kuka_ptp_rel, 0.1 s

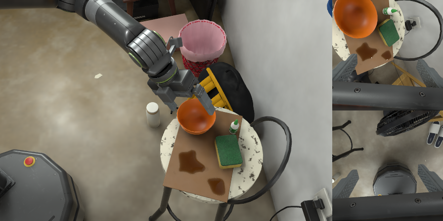R joints 57 -19 62 -5 -116 25, 599 35 937, 0 0 -100, 0 -100 0, 110. L joints -2 57 104 42 -68 -65, 488 520 864, 51 15 -85, 84 15 52, 110. Torso joints 716. Camera 707 150 1588, -31 39 -87, 79 62 -1

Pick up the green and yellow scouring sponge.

L: PTP_REL {A1 0.97, A2 -3.16, A3 -2.20, A4 -4.39, A5 1.55, A6 -7.86}
